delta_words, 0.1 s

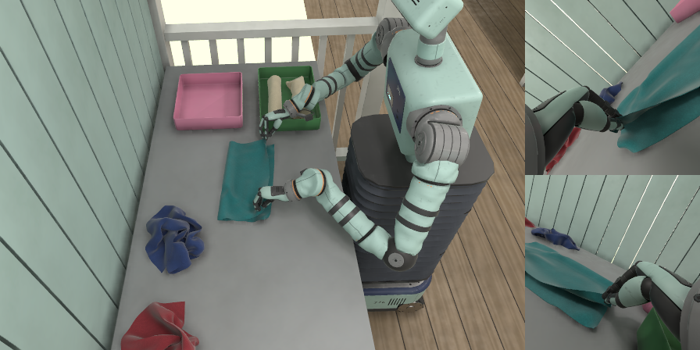R -8 1020 1036, -36 82 -45, -91 -41 -2, 0, tips 8 36 104, 16 36 103, 3 41 106. L -28 1022 742, -41 91 -1, 91 41 2, 0, tips 12 -32 106, 18 -41 105, 3 -40 106. Base. Camera 1067, -1 76 65, 100 2 0

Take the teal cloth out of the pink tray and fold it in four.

R right 8 down 10 tipaway 0t506512496i500495498m501495498 L right 6 down 8t502482494i499508497m501505497 B500500500
